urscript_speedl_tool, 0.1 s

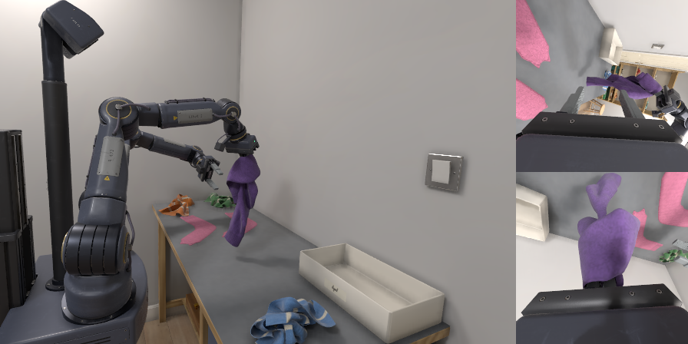R -24 133 1047, 33 84 44, -82 2 57, 4. L -167 226 1262, 60 42 -68, 28 -91 -31, 66. Base. Camera 1231, 1 14 99, 100 -4 0

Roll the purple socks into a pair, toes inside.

speedl(in_tool([-0.118, 0.027, 0.080, -0.02, -0.35, -0.01]), a=5) # right
rq_move(255) # right
speedl(in_tool([0.000, 0.000, 0.000, 0.00, 0.00, 0.00]), a=5) # left
rq_move(103) # left
set_base([0.000, 0.000, 0.00])
